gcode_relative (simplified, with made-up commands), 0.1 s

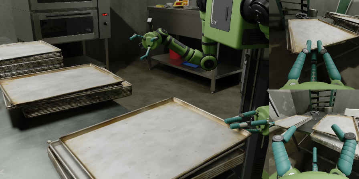R 411 -149 177, 63 77 -3, 68 -54 50, 102. L 292 416 63, 100 -4 -6, 0 -84 54, 20. Camera 696 1010 429, -20 -91 -36, -98 22 0

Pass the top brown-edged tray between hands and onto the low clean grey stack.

T1 G91 G1 X0.0 Y0.0 Z0.0 A0.0 B0.0 C0.0 S102.0
T2 G91 G1 X0.0 Y0.0 Z0.0 A0.0 B0.0 C0.0 S36.0
